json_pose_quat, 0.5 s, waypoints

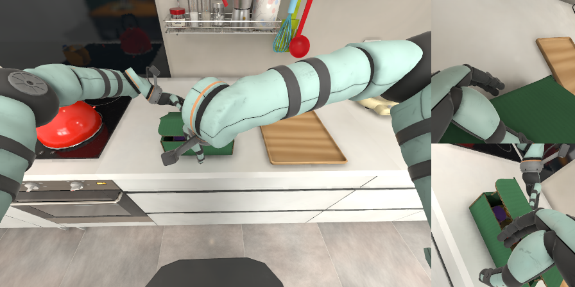R 389 39 1051, -3 -2 -100, 91 41 -4, 43, tips 13 12 104, 17 67 105, 3 67 105. L 610 73 1004, -54 -78 -32, -77 31 55, 77, tips 13 6 104, 17 -85 105, 4 -84 105. Base. Head -2 42. Camera 144 -1 1364, 65 -2 -76, -3 -100 0
{"right": {"position": [0.389, 0.039, 1.051], "rotation": [0.009, -0.542, -0.840, 0.017], "gripper": 0.043, "thumb": [0.013, 0.012, 0.104], "index": [0.017, 0.067, 0.105], "middle": [0.003, 0.067, 0.105]}, "left": {"position": [0.610, 0.073, 1.004], "rotation": [0.574, 0.580, -0.569, 0.099], "gripper": 0.077, "thumb": [0.013, 0.006, 0.104], "index": [0.017, -0.085, 0.105], "middle": [0.004, -0.084, 0.105]}, "base": [0.000, 0.000, 0.000], "head": [-0.030, 0.728]}

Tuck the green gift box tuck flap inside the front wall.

{"right": {"position": [0.395, 0.041, 1.045], "rotation": [0.003, -0.543, -0.840, 0.002], "gripper": 0.042, "thumb": [0.013, 0.012, 0.105], "middle": [0.003, 0.066, 0.105]}, "left": {"position": [0.610, 0.073, 1.003], "rotation": [0.575, 0.578, -0.571, 0.098], "gripper": 0.073, "thumb": [0.007, 0.002, 0.104]}, "head": [-0.024, 0.728]}
